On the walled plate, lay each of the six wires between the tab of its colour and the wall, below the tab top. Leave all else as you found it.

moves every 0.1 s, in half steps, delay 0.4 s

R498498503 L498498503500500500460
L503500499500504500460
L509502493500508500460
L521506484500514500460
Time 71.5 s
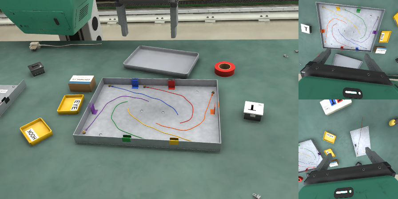C537 R386568395501600500403501524110e308526444 L493570406500600501403500524110e544537480

L531512474498520499460
L544524461498522499467
L552534452498522499500
L557544447498524499500
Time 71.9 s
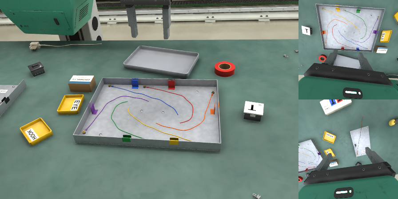C537 R386568395501600500403501524110e308526444 L495571404499600501404499530047e544538479

L556550449498524499500
L552558454499524497500
L548564458499522497500
L540570463498522499500
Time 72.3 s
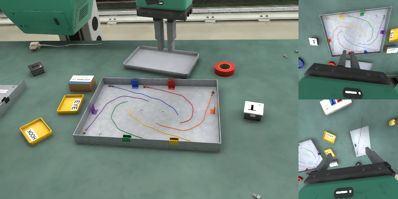C537 R386568395501600500403501524110e308526444 L505578394499600500411499545014e544538477

L534572469498524499500
L527566479498522499500
L515554486498520499500
L509536493498514499500
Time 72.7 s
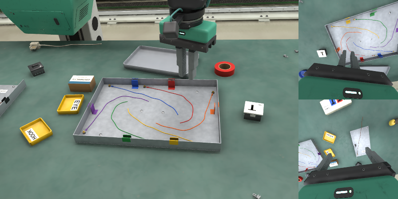C537 R386568395501600500403501524110e308526444 L515592384500600501419499559014e542538473

L504518498498508499500
L502506501
hold
hold
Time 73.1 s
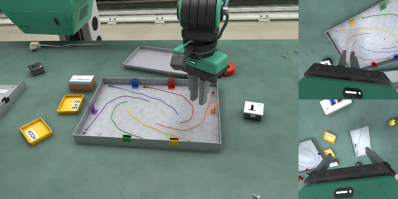C537 R386568395501600500403500524110e308526444 L520604380500600501429500570014e541539470

hold
hold
L498496503
L497494505
L496494507
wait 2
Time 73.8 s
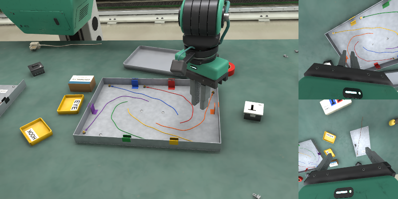C537 R386568395501600500403500524110e308526444 L520605380500600500429500571014e541539470

hold
L502512504
L505528503500502500500
L505542503
L502546504
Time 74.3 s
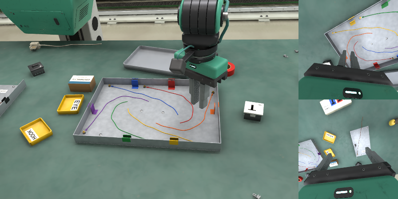C537 R386568395501600500403500524110e308526444 L520605380500600500429500571014e542540471

L501546503
L498538503
L498524503
L498514503
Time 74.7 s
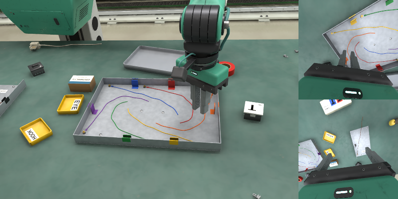C537 R386568395501600500403500524110e308526444 L521612380500600500430500571014e542541470

L501508503
hold
L501502503
hold
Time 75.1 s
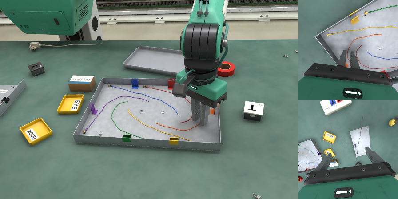C537 R386568395501600500403500524110e308526444 L521619380500600500430500571014e541542468

L501502503500500500485
hold
hold
L501502503
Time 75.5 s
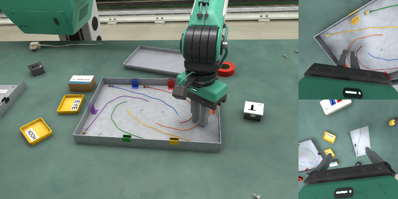C537 R386568395501600500403501524110e308526444 L521620380500600500430500571014e541542468

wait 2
R499498502 L501486505498504499500
L503470506498508499500
L509454508500512500500
L517450510500516500500
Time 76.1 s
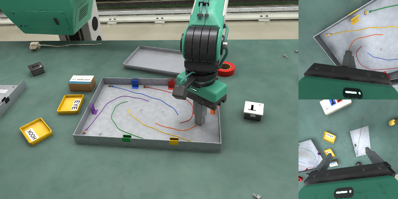C537 R386568395501600500403501524110e309526444 L521620380500600500430500571000e541542468

L527456509500516500500
L534464509500516500500
L537478508500516500500
L533488508500514500500
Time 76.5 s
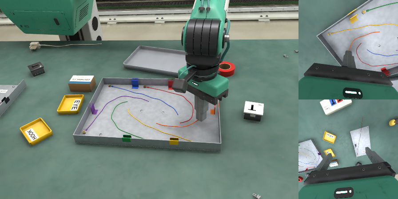C537 R386568394501600500403500524110e308526444 L522614381500600500435500576000e543544472

L525494505501510498500
L513496505
L504496505
hold
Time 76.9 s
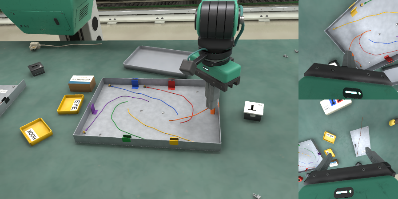C537 R386568395501600500403501524110e308526444 L529608382499600500445500583000e544549474

L500496504
hold
L500498504
L498506499
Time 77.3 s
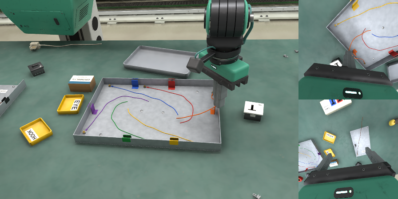C537 R386568395501600500403501524110e308526444 L532608382500600500447500585000e544549474

L496514495
L491518495
L485516498
L477512500
L474510501
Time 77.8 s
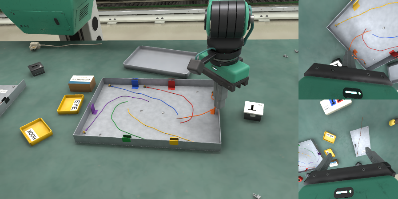C537 R386568395501600500403500524110e308526444 L532610381500600500447500585000e544547473

L478518501498494499500
L484526500497488501500
L488528500499484502500
L495520501500484500514
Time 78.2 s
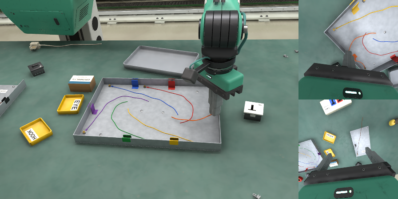C537 R386568395501600500403500524110e308526444 L528613380500600500447500585000e543544471

L497508501
hold
hold
L500498504
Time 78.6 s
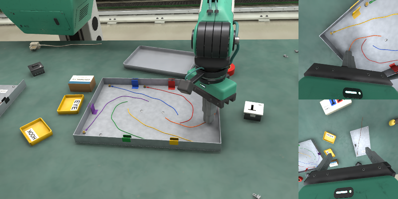C537 R386568394501600500403500524110e308526444 L526619380500600500439500579004e542543469

hold
hold
hold
L498480503
L497464505
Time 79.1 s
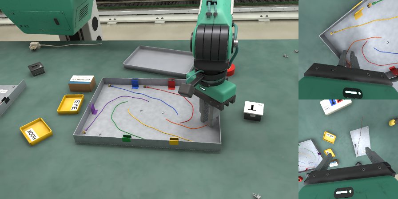C537 R386568395501600500403500524110e308526444 L526620379500600500438500578014e542543469

L490454508
L481458512
L463472520
L443486529
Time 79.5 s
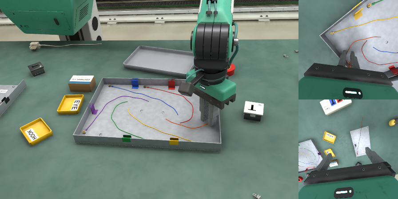C537 R386568394501600500403500524110e308526444 L526616379500600500438500578014e542543470

L425494537
L411498545
L403498547
L403498547
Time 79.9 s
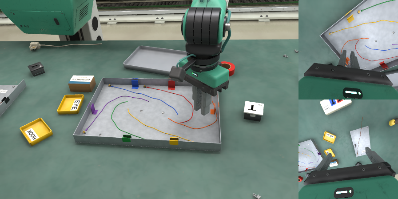C537 R386568395501600500403500524110e308526444 L518611383500600499438501578014e543544472

L401498546501500503500
L403498547
L400498548
L400498548
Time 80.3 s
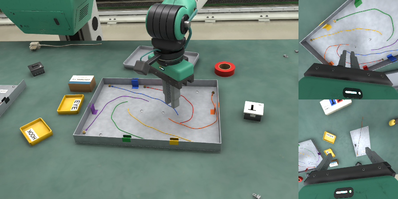C537 R386568395501600500403500524110e308526444 L499611392501600499438501578014e543543473

L404498545e468452460
L410498542
L426498535
L443498526
